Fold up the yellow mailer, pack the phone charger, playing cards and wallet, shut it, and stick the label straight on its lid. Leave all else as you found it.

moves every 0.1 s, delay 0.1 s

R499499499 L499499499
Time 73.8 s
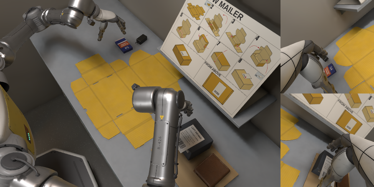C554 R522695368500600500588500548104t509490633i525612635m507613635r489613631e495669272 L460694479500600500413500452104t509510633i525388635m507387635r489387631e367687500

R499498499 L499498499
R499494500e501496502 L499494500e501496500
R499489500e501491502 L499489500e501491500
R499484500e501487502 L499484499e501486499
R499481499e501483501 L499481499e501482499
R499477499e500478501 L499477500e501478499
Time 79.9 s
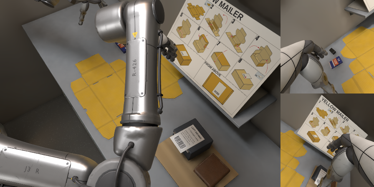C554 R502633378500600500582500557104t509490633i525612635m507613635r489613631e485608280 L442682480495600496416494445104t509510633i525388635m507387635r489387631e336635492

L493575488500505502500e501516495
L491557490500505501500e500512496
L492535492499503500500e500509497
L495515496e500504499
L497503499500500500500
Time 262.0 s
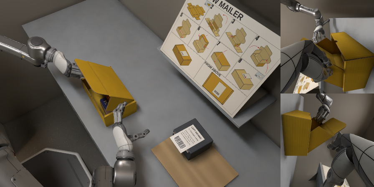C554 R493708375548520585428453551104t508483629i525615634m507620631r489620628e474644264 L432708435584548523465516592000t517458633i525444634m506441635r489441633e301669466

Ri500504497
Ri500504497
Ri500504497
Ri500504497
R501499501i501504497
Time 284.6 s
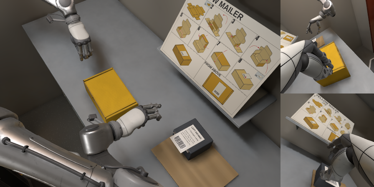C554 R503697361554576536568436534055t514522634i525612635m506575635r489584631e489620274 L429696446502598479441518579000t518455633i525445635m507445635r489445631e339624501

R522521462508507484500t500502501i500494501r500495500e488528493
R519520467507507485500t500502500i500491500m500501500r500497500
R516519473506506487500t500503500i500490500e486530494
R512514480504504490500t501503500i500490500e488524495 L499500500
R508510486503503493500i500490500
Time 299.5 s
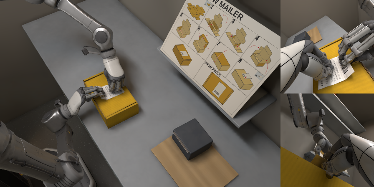C554 R449713410585527544527404507000t517542634i526554635m507556635r489555631e433691313 L462716416488599492443500582000t518454634i525447635m506448633r489446630e388633481

R501497500t500499500r500501500 Lt501485494
Rm500501500 Lt501485494
Rt500501500i500501500m500501500r500501500 Lt501485494
Rt500500499i500502500m500502500r500502500 Lt501485494
Rt500497499i501508500m500506500r500505500 Lt501485494
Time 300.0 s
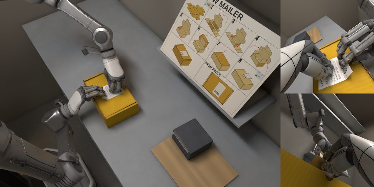C554 R450713410585527544526404507002t516538635i526556636m507557635r489557631e433691313 L462716416488599492443500582000t518454634i525447635m506448633r489446630e388633481

Rt499493499i500512500m500509500r500510500 Lt501485494
Rt499493500i499508500 Lt501485494
Rt499494500m499504500 Lt501485494
Rt499495500r500501501 Lt501485494
R501499500t499496501 Lt501485494
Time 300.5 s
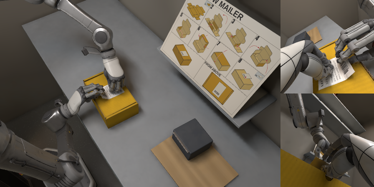C554 R450712410586527544526404507017t516533633i525566635m507566635r489567631e433691313 L462716416489599492443500582000t518454634i525446635m506448633r489447630e388633481

Rt499496501 Lt501485494
R500499499 Lt501485494
Lt501485494
Lt501485494
Lt501485494
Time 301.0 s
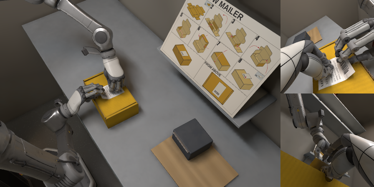C554 R450712410586527544526404507020t515531634i525566635m506566635r489566632e433691313 L462716416489599492443500582000t518454634i525446635m506448633r489447630e388633481

R499499499t500499501 Lt501485494
R498499498 Lt501485494
R496499497 Lt501485494
R494499496t500502500 Lt501485494
R493499495 Lt501485494
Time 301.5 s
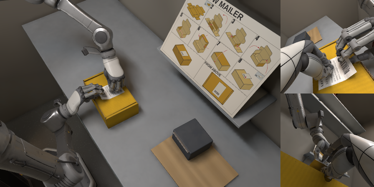C554 R449712409586527544526404507023t515527635i525566635m506566635r489566632e433691312 L462716416488599491443500582000t518454634i525446635m506448633r489447630e388633481

R491499493t501506499 Lt501485494
R489499492t501507498e492503494 Lt501485494
R487499492t501508498e489504492 L498510501500500501500t501485494
R485498492t502509498e487504491 Lt501485494
R485499492t502510497e488503492 Lt501485495
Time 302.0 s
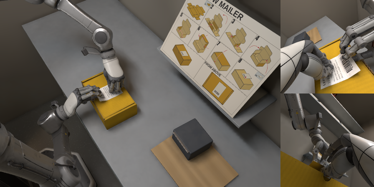C554 R445712407586526544526404507023t515527636i525566635m506566635r489566632e429692309 L462716416488599491443500582000t518454633i525446636m506449632r489449629e388633481

R486498493t502511497 Lt501486495i497509496
R487498494t502511497 Lt501486495
Rt502512497 Lt501487495
Rt502512496 Lt501487495
Rt502512496 Lt501487495
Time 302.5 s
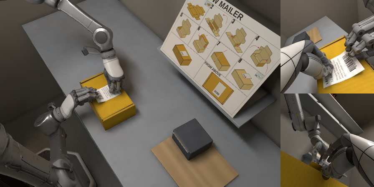C554 R443712405586526544526404507021t515529635i525566635m506566635r489566632e427692308 L462716416488599491443500582000t518453633i525445636m506449632r489448630e388633481

Rt502512496 Lt501487495
R493498497 Lt501487495
R492498496t502511497 Lt501487495
R490498496t502511497 Lt501487495
R489497495 Lt501487495
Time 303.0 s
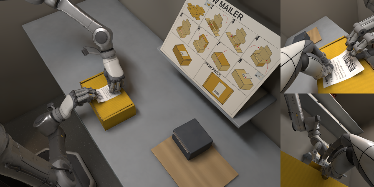C554 R442712405586526544526404507018t516532634i525566635m506566635r489566632e427693308 L462716416488599491443500582000t518453633i525445636m506449632r489448630e388633481

R489497495t501506499 Lt501487495
R495500497500500500500t499496502 Lt501487495
Rt499494502 Lt501487495
Rt499497501 Lt501487495
Lt501487495
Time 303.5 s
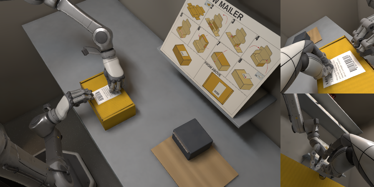C554 R439712403586526544526404507015t516535634i525566635m506566635r489566632e425693307 L462716416488599491443501582000t518453633i525445636m506449632r489448630e388633480

Lt501487495
Lt501487495
Lt501487495
Lt501487495
R501500500 Lt501487495
Lt501487495
Lt501487495
R500500500 Lt501487495
Lt501487495
R501500499t500497500i500503500m500502500r500503500 Lt501487495
R503497494500498501500t499494500i500506500m500506500r500506500 L497509501t501487495
R506494487499496503500t499491500i500509500m500509500r500509500 L498508501t501487495
R509492480499495504500t498490500i500510500m500511500r500510500 L498504501t501487495
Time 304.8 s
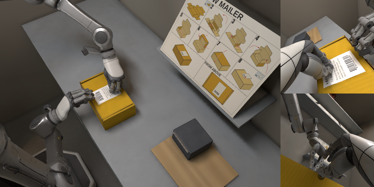C554 R440711401584528547528404509026t515530634i525572635m506572635r489572632e428692303 L462716416488599491443501582000t518453633i525444636m506449632r489448630e388633481

R511490475499495504500t498489500i500511500m500511500r500511500 L497499500t501487495
R513488473499495505500t498489500i500511500m500511500r500511500 L493498497501500499500t501487494
R514488472498496505500t498489500i500511500m500511500r500511500 L488497494502500498500t501486495
R516487471498498505500t498489500i500511500m500511500r500511500e521483468 L482497490502500497500t501487494
R519486471498499506500t498489500i500511500m500511500r500511500e521482470 L482498489502500496500t501487495
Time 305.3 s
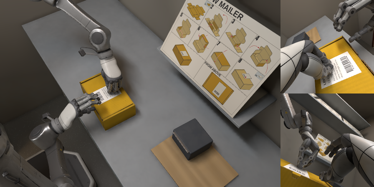C554 R448705387576539552537408515061t512513634i525589636m506590635r489590632e439685284 L458715414491599494443500582000t518453633i525444636m506447633r489445631e387630483

R525485471498500508500t498489500i500511500m500511500r500511500e521478467 L488502493t501487494
R531484470497501508500t498490500i500510500m500510500r500510500e522473465 L496505498501500499500t501487495
R534484470497501508500e523469465 L499507500t501487495
R533485472497500508500e522468467 L499508500t500495498i499506498m500499501
R528487477497500507500e518471473 Lt500500499i500502499m500498501
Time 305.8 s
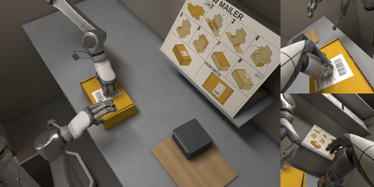C554 R463698371569553549551416520087t510499634i525603636m506603635r489603632e451670265 L455716412493600495443500582000t518454634i525446635m506448633r489445631e386629484

R522490483498501505500e514477481 Lt501496498i499503498
R513495490499501503500 L499506501t502489496i498506497m501500500
R505498496 L498504502t501484495i498509497m500501500
L498500501t501484495
L496497500t501485495
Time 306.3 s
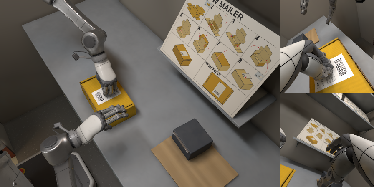C554 R470695366566558548556420521088t510499634i525603636m506603635r489603632e455663260 L455716412493600495443500582000t518453633i525445636m506448633r489445631e386629484

R499499500 L490496495t501486494
L484496491t501486494
L484498491t501486494
L488500494t501487494
L494504497t501487494
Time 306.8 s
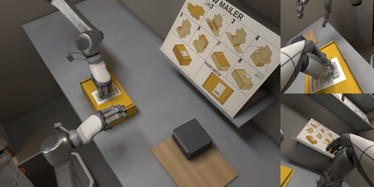C554 R470695366566558548555419521088t510499634i525603636m506603635r489603632e455663260 L449716409493600496443500582000t518452633i526444636m506448634r489445631e386625485

L498508500t501491497i497508497m500501500
L499507500t500501500i499502499m501498501
L498507501
L499507501
Lt502492497i499505498m500499501
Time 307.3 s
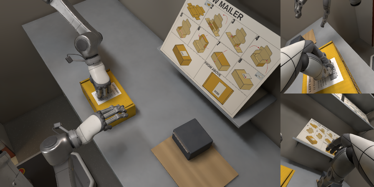C554 R470695366566558548555419521088t510499634i525603636m506603635r489603632e455663260 L449717408493600495443500582000t518455634i525445635m506448633r489445631e386627485

Lt503485495i498508497m500501500
Lt503485494i498509496
hold
Lt501485494i497509496
Lt501486495
Lt501486495
R498499501 Lt501486495
Lt501486494
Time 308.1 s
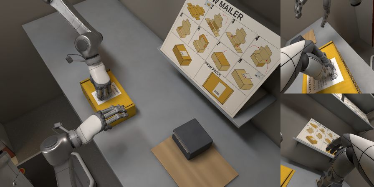C554 R470695366566558548555419521088t510499634i525603636m506603635r489603632e454663260 L449717408494600495443500582000t518453633i526446635m506449633r489446631e386627485

Lt501486494
Lt501486494
Lt501486494
Lt501486494
L498504502t500493497i499503499m500495502r500494502
L498498502t496516503i501483503m501475505r500479504
L497491502t493540502i500459502m502455504r499458502
L497484501t493541502i499456500m501454501r500457499
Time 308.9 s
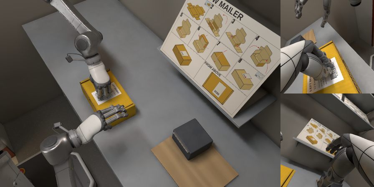C554 R470695366566558548555420521088t510499634i525603636m506603635r489603632e454663260 L449715409493600495443500582025t515468636i527428638m507425638r488424635e386625486

L496481505t495533498i499471498m499471497
L493480509499500499500i499487498r501489497
L486481519498500498500i499496498m499497499
L479481531498500497500i499498499r500499500
R498499501 L474480540498500496500
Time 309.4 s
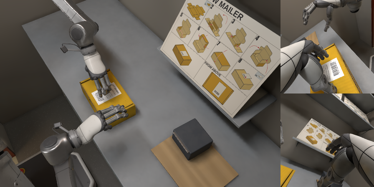C554 R470695366566558548555419521088t510499634i525603636m506603635r489603632e454663260 L444705417496600494443503582088t510501634i525398635m507396635r489397631e376619493

L470480547497499496500
L467481550497499495500
L467482551497499495500
L469484548497499495500
L472486543497500495500
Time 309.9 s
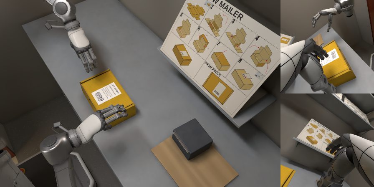C554 R470695366566558548555419521088t510499634i525603636m506603635r489603632e454663260 L428695443506599489442513581088t510501634i525397635m507396635r489396631e341616502

L478490534498500496500
L485493524498499498500
L491497513
L496499504500500500500
hold
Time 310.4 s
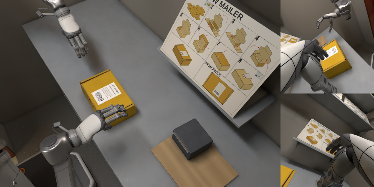C554 R470695367566558548555419521088t510499634i525603636m506603635r489603632e454663260 L421692454510598486442518580088t510501634i525397635m507396635r489396631e327616502

hold
hold
hold
hold
hold
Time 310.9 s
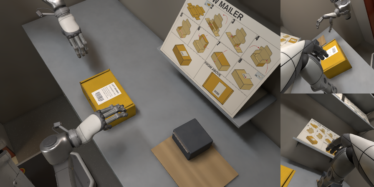C554 R470695367566558548555419521088t510499634i525603636m506603635r489603632e454663260 L421692454510598486442517580088t510501634i525397635m507396635r489396631e327616502

hold
hold
hold
hold
hold
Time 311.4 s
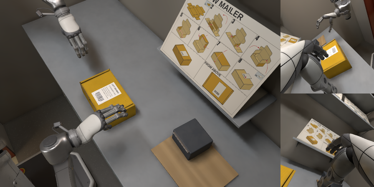C554 R470695367566558548555419521088t510499634i525603636m506603635r489603632e454663260 L421692454510598486442517580088t510501634i525397635m507396635r489396631e327616502

done
